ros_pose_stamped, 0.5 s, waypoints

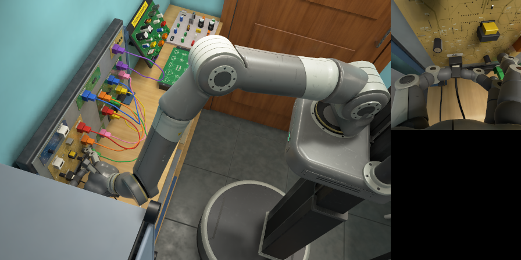R 735 319 977, 84 -3 -55, -9 -99 -8, 12, tips 0 -19 155, 30 95 176, 0 17 157, -30 94 176. Base. Camera 342 651 1946, 8 -56 -83, -95 -31 11
pose: {position: {x: 0.7348, y: 0.3186, z: 0.9766}, orientation: {x: -0.878, y: 0.057, z: -0.475, w: 0.014}}
gripper: {position: 0.0121}
thumb: {thumb_x: 0.0000, thumb_y: -0.0185, thumb_z: 0.1547}
index: {index_x: 0.0303, index_y: 0.0945, index_z: 0.1758}
middle: {middle_x: 0.0000, middle_y: 0.0169, middle_z: 0.1573}
ring: {ring_x: -0.0303, ring_y: 0.0944, ring_z: 0.1764}
base: {forward: 0.0000, left: 0.0000, turn_left: 0.000}

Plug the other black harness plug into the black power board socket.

pose: {position: {x: 0.7408, y: 0.3172, z: 0.9830}, orientation: {x: -0.868, y: 0.057, z: -0.493, w: 0.012}}
gripper: {position: 0.0000}
thumb: {thumb_x: 0.0000, thumb_y: -0.0005, thumb_z: 0.1459}
index: {index_x: 0.0303, index_y: 0.0943, index_z: 0.1759}
middle: {middle_x: 0.0000, middle_y: -0.0154, middle_z: 0.1374}
ring: {ring_x: -0.0303, ring_y: 0.0937, ring_z: 0.1763}
base: {forward: 0.0005, left: 0.0000, turn_left: -0.001}
